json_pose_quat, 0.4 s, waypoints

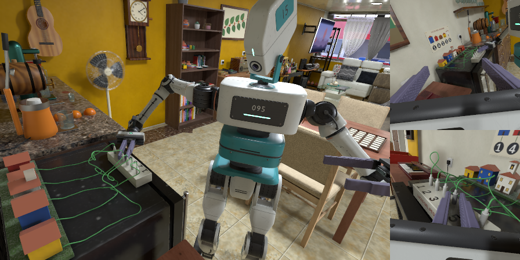R 264 -526 63, 94 31 -12, 31 -95 1, 21. L 422 213 291, 7 -100 -7, -99 -6 -15, 128. Base. Camera 962 -28 590, -88 -23 -42, -28 96 7
{"right": {"position": [0.264, -0.526, 0.063], "rotation": [0.102, -0.739, -0.122, -0.655], "gripper": 0.021}, "left": {"position": [0.422, 0.213, 0.291], "rotation": [0.426, 0.496, -0.537, 0.532], "gripper": 0.128}, "base": [0.000, 0.000, 0.000]}

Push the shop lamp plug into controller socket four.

{"right": {"position": [0.228, -0.538, 0.116], "rotation": [0.109, -0.701, -0.115, -0.696], "gripper": 0.060}, "left": {"position": [0.422, 0.213, 0.290]}}
